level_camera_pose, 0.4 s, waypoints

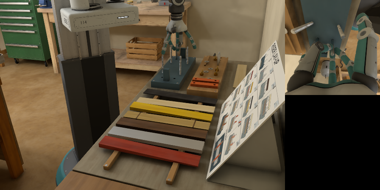R 159 429 1423, 1 100 0, -37 0 93, 6, tips 0 -11 146, 90 -30 145, 7 9 146, -7 9 146, -90 -30 145. Camera 491, -2 44 90, 100 5 0
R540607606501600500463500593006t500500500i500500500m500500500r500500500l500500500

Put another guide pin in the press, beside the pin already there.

R540609606501600500464500593000t500506497i498501500m496495497r503496497l502501500
